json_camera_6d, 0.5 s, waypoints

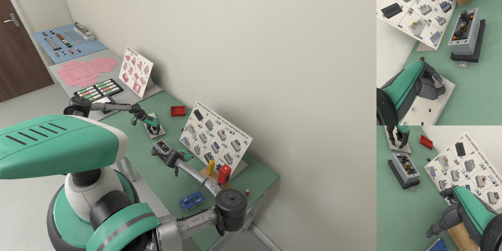R -38 206 1082, 1 71 70, 37 -66 66, 96, tips 15 -12 123, 21 106 124, 4 106 125, -13 107 122, -28 104 102. L -226 52 1388, 0 71 70, -100 -5 5, 5, tips 15 -32 125, 16 -61 126, 6 -43 74, -10 -40 66, -21 -39 60. Base. Camera 1036, -1 -72 -70
{"right": {"position": [-0.038, 0.206, 1.082], "rotation": [-0.931, -0.250, 0.267, 0.366, -0.655, 0.661], "gripper": 0.096, "thumb": [0.015, -0.012, 0.123], "index": [0.021, 0.106, 0.124], "middle": [0.004, 0.106, 0.125], "ring": [-0.013, 0.107, 0.122], "little": [-0.028, 0.104, 0.102]}, "left": {"position": [-0.226, 0.052, 1.388], "rotation": [-0.072, 0.699, -0.711, -0.997, -0.050, 0.053], "gripper": 0.005, "thumb": [0.015, -0.032, 0.125], "index": [0.016, -0.061, 0.126], "middle": [0.006, -0.043, 0.074], "ring": [-0.010, -0.040, 0.066], "little": [-0.021, -0.039, 0.060]}, "base": [0.000, 0.000, 0.000]}

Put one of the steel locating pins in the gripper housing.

{"right": {"position": [-0.038, 0.206, 1.082], "rotation": [-0.931, -0.250, 0.267, 0.366, -0.655, 0.661], "gripper": 0.096, "thumb": [0.015, -0.012, 0.123], "index": [0.021, 0.106, 0.124], "middle": [0.004, 0.106, 0.125], "ring": [-0.013, 0.107, 0.122], "little": [-0.028, 0.104, 0.102]}, "left": {"position": [-0.226, 0.052, 1.388], "rotation": [-0.072, 0.700, -0.711, -0.997, -0.050, 0.052], "gripper": 0.000, "thumb": [0.015, -0.041, 0.125], "index": [0.017, -0.052, 0.125], "middle": [0.006, -0.043, 0.074], "ring": [-0.010, -0.040, 0.066], "little": [-0.021, -0.039, 0.060]}, "base": [0.000, 0.000, 0.000]}
